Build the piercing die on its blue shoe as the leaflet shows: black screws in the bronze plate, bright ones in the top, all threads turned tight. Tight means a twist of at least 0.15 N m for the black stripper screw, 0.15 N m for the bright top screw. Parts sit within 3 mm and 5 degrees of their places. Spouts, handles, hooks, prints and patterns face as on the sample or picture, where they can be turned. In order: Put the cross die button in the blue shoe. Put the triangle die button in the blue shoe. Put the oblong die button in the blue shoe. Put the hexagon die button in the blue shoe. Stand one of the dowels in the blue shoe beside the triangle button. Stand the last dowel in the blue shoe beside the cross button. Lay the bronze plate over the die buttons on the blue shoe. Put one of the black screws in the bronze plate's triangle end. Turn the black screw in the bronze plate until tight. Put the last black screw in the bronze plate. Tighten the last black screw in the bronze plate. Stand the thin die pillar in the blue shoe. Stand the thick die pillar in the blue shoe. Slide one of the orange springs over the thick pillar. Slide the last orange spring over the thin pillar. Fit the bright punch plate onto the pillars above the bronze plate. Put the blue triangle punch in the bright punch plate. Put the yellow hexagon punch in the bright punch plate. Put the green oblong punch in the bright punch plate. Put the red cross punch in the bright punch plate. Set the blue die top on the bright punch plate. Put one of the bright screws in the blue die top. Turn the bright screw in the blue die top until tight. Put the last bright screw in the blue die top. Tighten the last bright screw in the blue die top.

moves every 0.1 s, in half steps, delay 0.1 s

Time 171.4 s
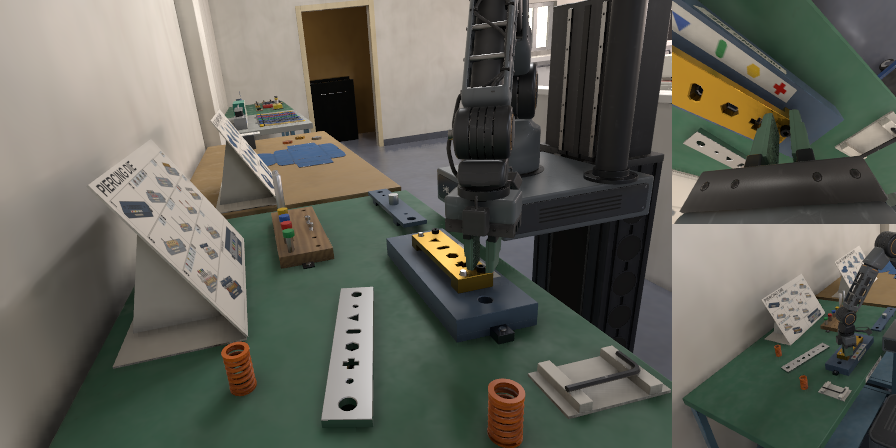C520 R545575396500600501590500457017e567460445

R492498500500392500500
R493500499500416500500
R497500500500460500500
R500500500500490500500
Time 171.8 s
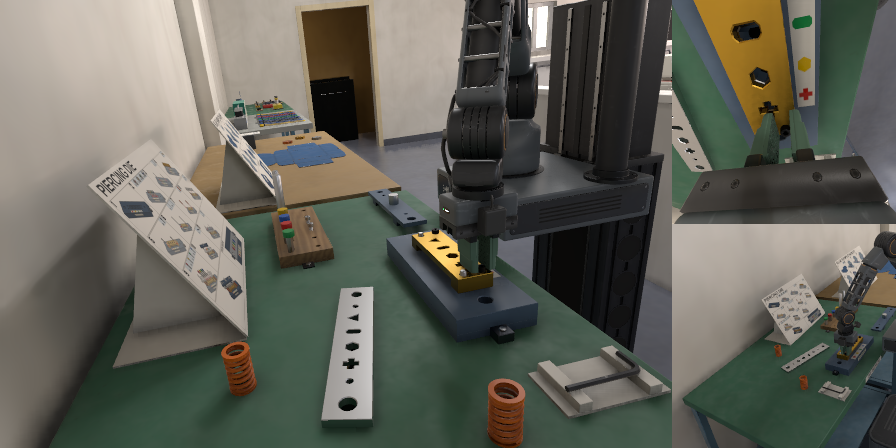C520 R543575397500600500596500528017e566460445

hold
hold
R500500500500500500483
hold
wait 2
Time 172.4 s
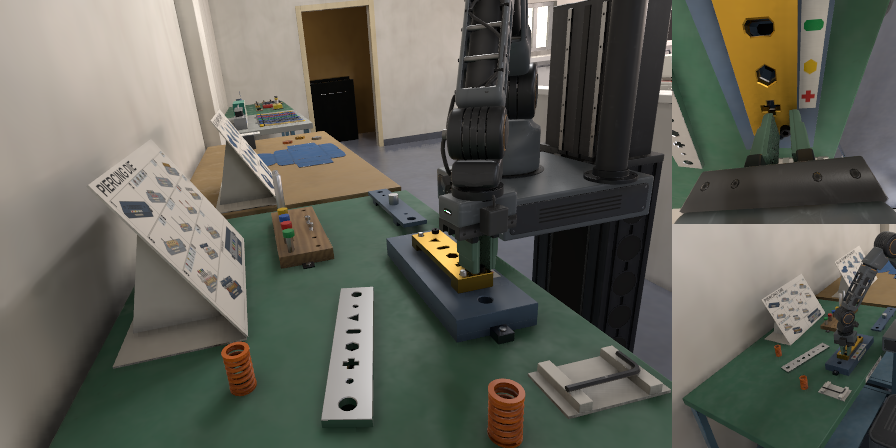C520 R543575396500600500594500533017e566460445

hold
hold
R501500501500524500500
R506500503500568500500
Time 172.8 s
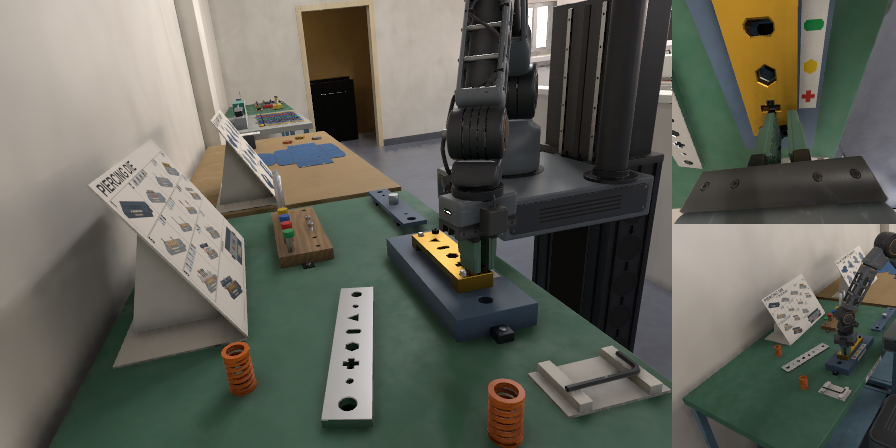C520 R543575396500600500594500533012e566460445

R507500501500596500500
R508500500500604500500
R509500497500606500500
R507500496500606500500
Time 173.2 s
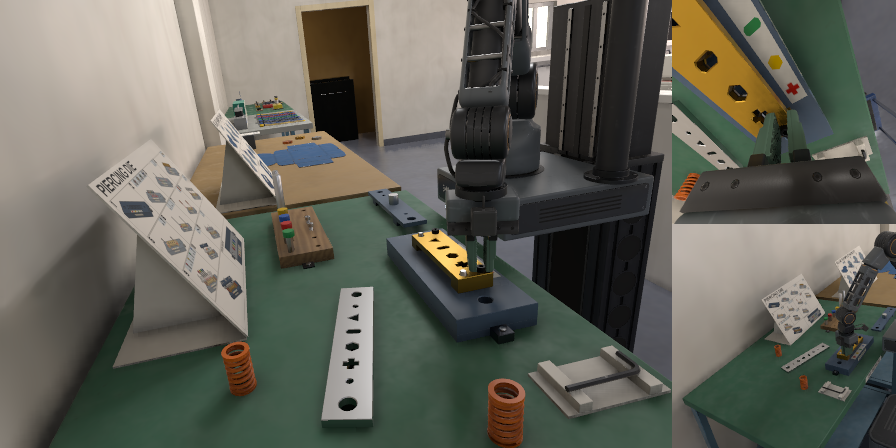C520 R544575396500600500596500471012e566460445

R507500496500600500500
R504500496500588500500
R504500496500578500500
R503500494500574500500
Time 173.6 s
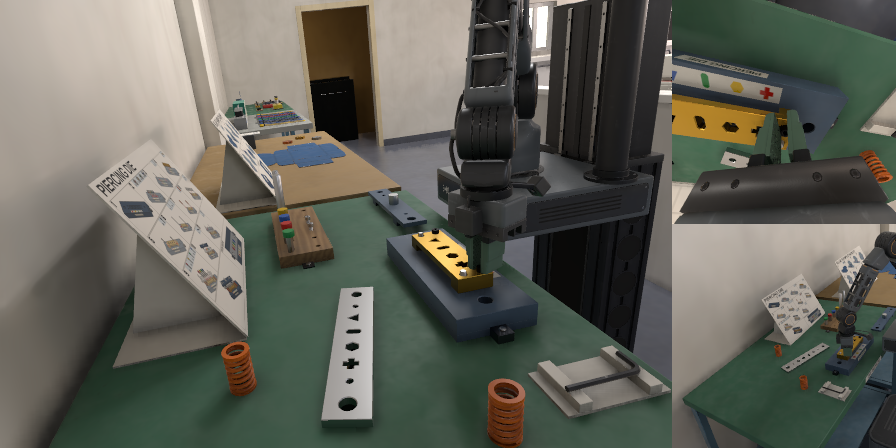C520 R546575395500600500552500414012e567460445

R501500496500568500500
R501500496500558500500
R500500500500498500500
hold
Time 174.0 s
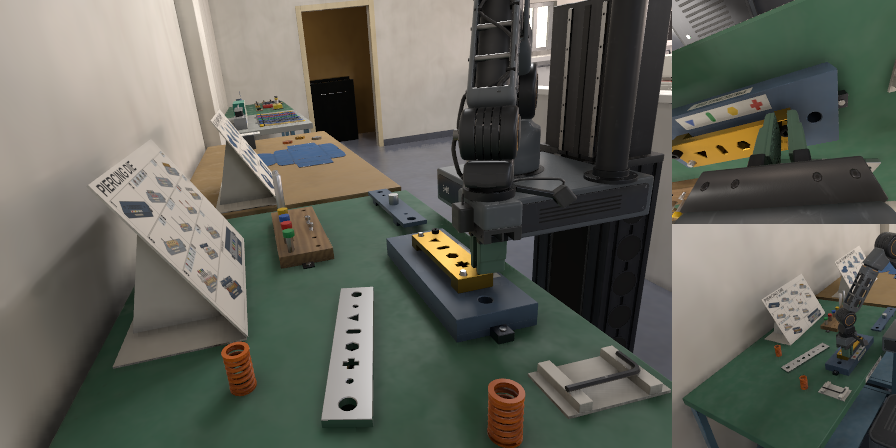C520 R546575394500600500505500400012e567461444

hold
hold
hold
R499500496500548500500
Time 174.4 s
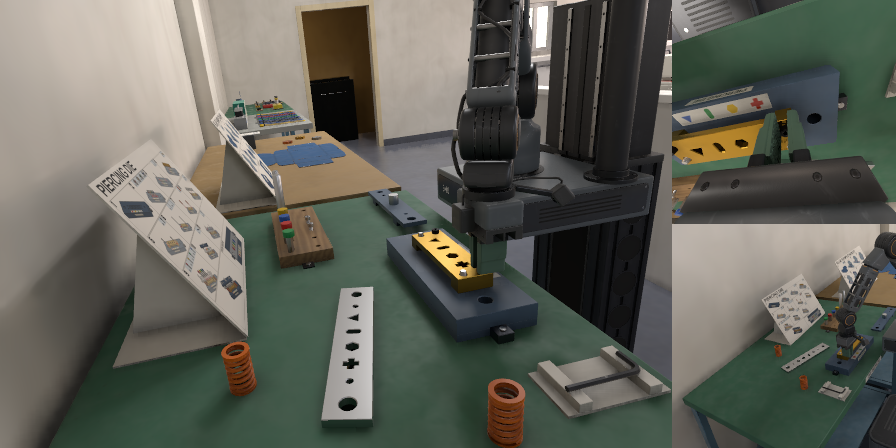C520 R546575394500600500515500401012e567461444

R499502493500598500500
R497502491500618500500
R497502491499610499510
R497500494499572499505
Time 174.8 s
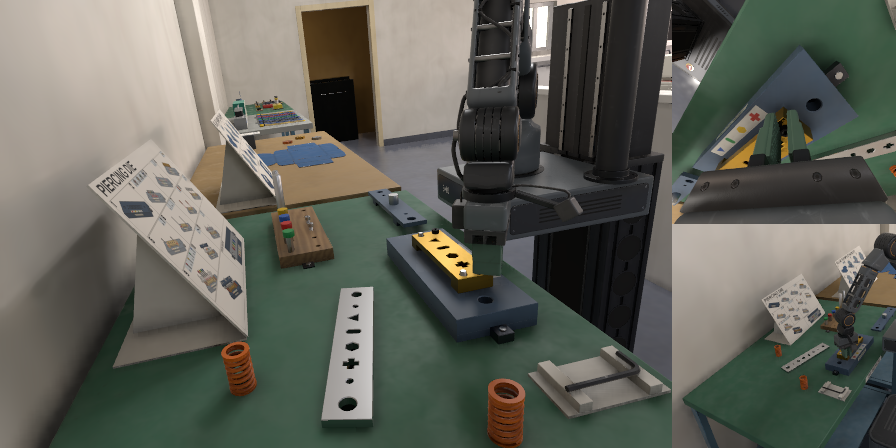C520 R546575393500600501451500413012e567461444

R499500499499528501500
hold
R500500500500500500500
hold
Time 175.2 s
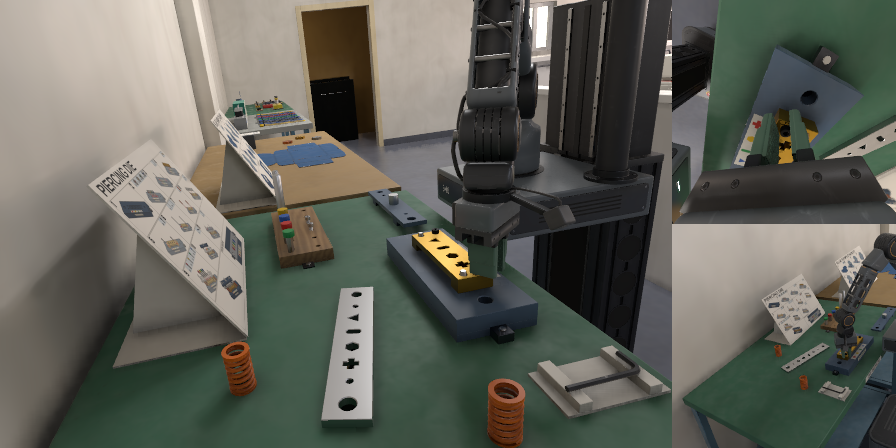C520 R545575392499600500433500426017e567461443

hold
hold
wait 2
R499484501
R496466507500500500511
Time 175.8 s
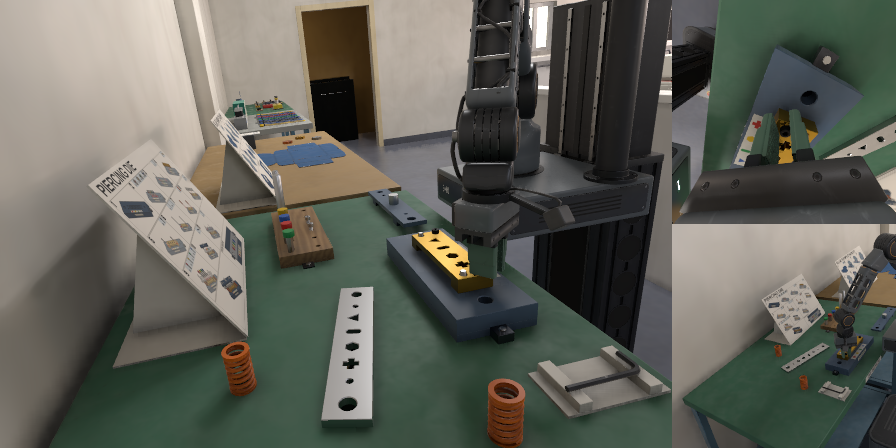C520 R545575392500600500433500426017e567461444

R480452528
R460444553
R440448576
R428458590
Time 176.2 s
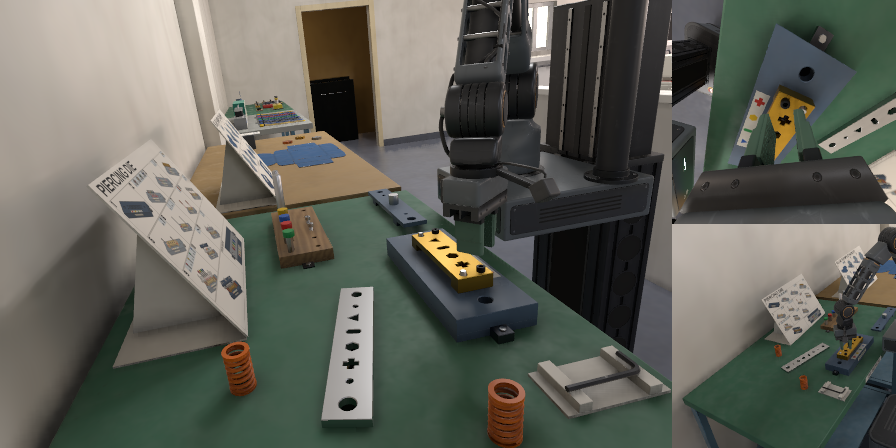C520 R541566398500600500433500426028e568456452

R425466595500502500500
R425470598
R424474600501504501500
R423476598
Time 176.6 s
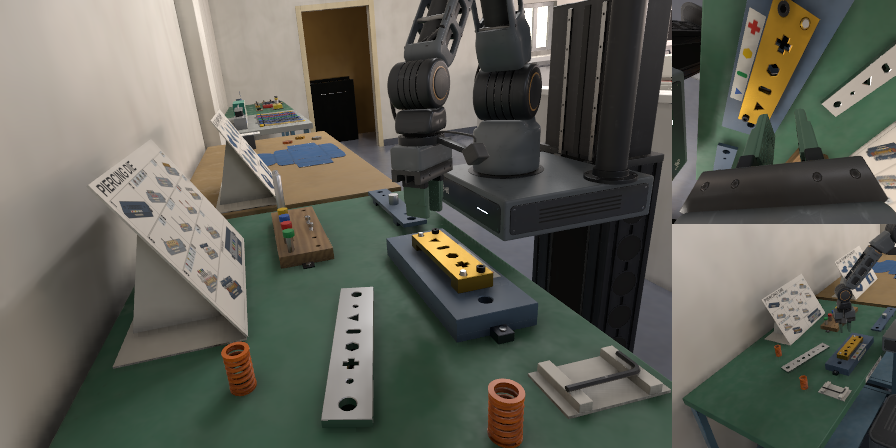C520 R523557421500600499432499426028e566450468

R423478598503504500500
R421480600
R421482600501504501500
R421484600
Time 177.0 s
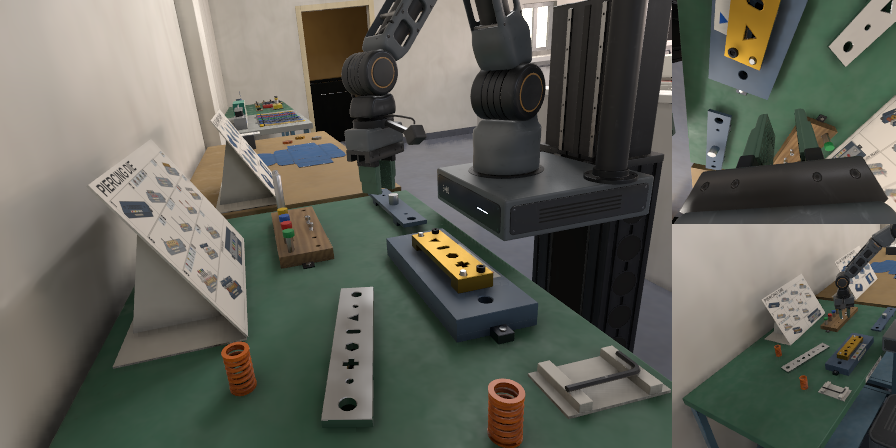C520 R507552442500600500430500428028e563449476

R421484602501504501500
R421486600
R420488601501504501500
R420488601
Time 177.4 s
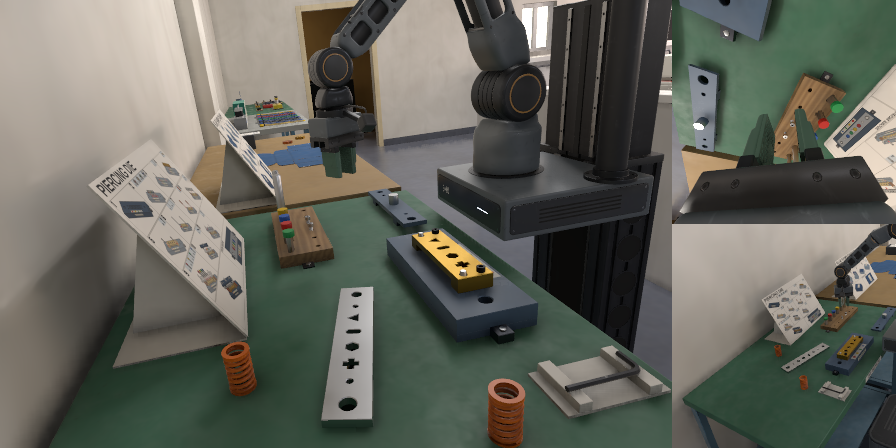C520 R490549464500600499428500430028e556450482

R420490601501504499500
R420492601
R420494601501502501500
R421496600501502501500
